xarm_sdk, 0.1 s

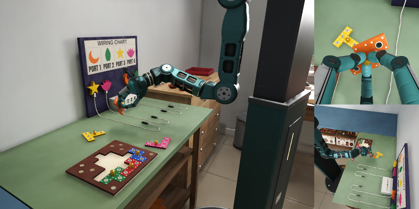R 443 246 141, 57 42 -71, 10 -89 -45, 6, tips 0 -10 151, 9 5 151, -12 7 151. Base. Camera -333 734 444, 70 -64 -33, -67 -74 0
arm.set_servo_cartesian([443.3, 246.1, 140.6, -147.7, -33.3, -12.7])
arm.set_gripper_position(33)
arm.move_thumb(0.0, -10.1, 151.3)
arm.move_index(8.7, 5.0, 151.3)
arm.move_middle(-11.6, 6.7, 151.4)
base.move(0.0, 0.0, 0.0)

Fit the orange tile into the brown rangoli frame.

arm.set_servo_cartesian([409.1, 289.0, 134.8, -154.6, -31.8, 2.5])
arm.set_gripper_position(168)
arm.move_thumb(0.0, 16.6, 133.5)
arm.move_index(-24.2, -13.9, 121.5)
arm.move_middle(21.3, -12.2, 122.6)
base.move(0.2, 0.0, 0.0)
